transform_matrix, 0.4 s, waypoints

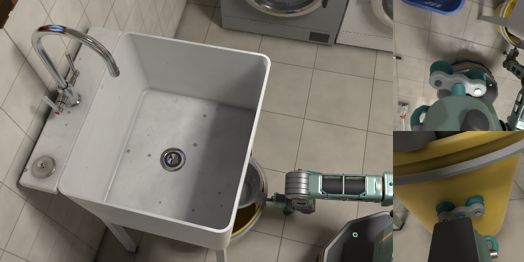R 547 -234 171, 99 13 2, 13 -99 2, 0. L 544 226 763, 0 0 -100, 0 -100 0, 40. Camera 507 353 1989, 19 -41 -89, -96 -26 -8
right matrix: -0.022 0.130 0.991 0.547 0.017 -0.991 0.130 -0.234 1.000 0.020 0.019 0.171; gripper: 0.000
left matrix: 1.000 0.000 -0.001 0.544 0.000 -1.000 0.000 0.226 -0.001 0.000 -1.000 0.763; gripper: 0.040

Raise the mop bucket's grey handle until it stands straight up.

right matrix: -0.014 0.139 0.990 0.513 0.015 -0.990 0.139 -0.233 1.000 0.016 0.012 0.170
left matrix: 1.000 0.000 0.000 0.544 0.000 -1.000 0.000 0.226 0.000 0.000 -1.000 0.763
